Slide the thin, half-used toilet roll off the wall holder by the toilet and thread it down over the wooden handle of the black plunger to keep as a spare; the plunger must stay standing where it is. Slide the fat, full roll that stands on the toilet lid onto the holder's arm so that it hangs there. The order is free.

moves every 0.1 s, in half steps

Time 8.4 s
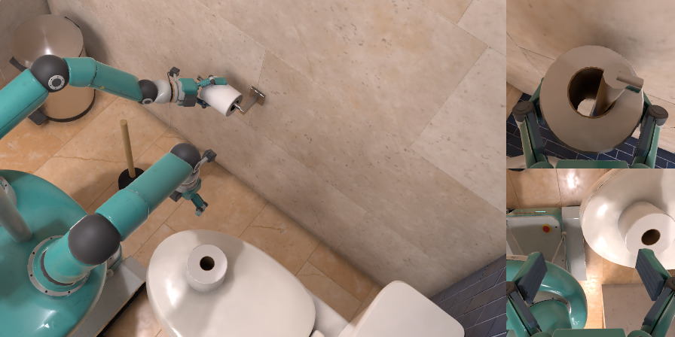C563 R493838391500600500579500439096e454756335 L516864491593528525521406527075e407804458

L492486506
L476476518
L457472533
L435480550
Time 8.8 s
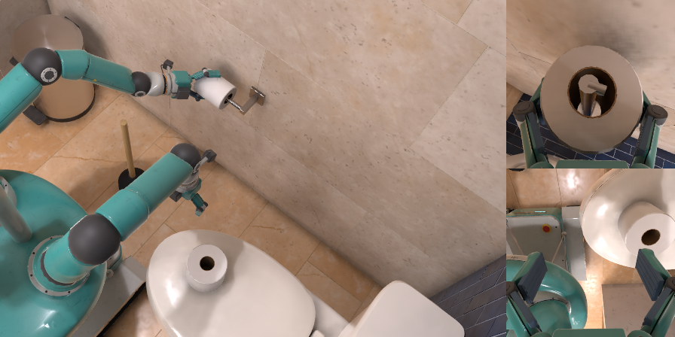C563 R493838391500600500579500439096e454756335 L509860496593528525521406527074e403800461

L422492560
L416498565
L416496565
L415496563502502499500
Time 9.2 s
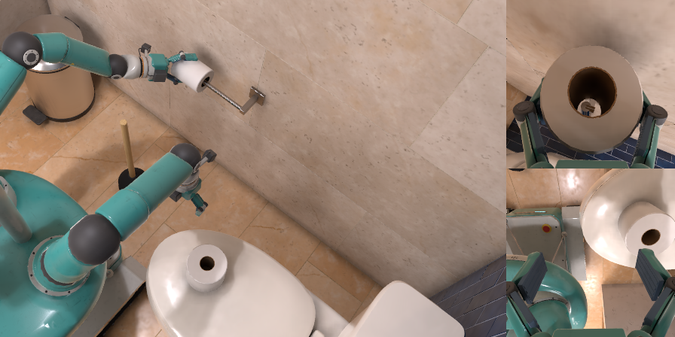C563 R493838391500600500579500439096e454756335 L491859510593528525521406527074e390797469

L420498557504506499500
L440498526516512501500
L461496492526520500500
L475496474530524500500
